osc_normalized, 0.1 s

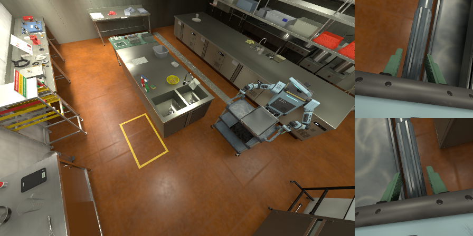R 242 -653 932, 56 -13 -82, -26 -97 -2, 51. L 470 204 937, 56 -14 -82, -24 -97 0, 46. Base. Camera 2284 -545 2506, -45 -31 -84, -67 73 8

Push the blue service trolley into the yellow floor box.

[0.000, -0.001, -0.003, 0.000, 0.000, 0.000, 0.81, 0.000, 0.000, 0.000, 0.000, 0.000, 0.000, 0.89, 0.000, 0.000, 0.000]
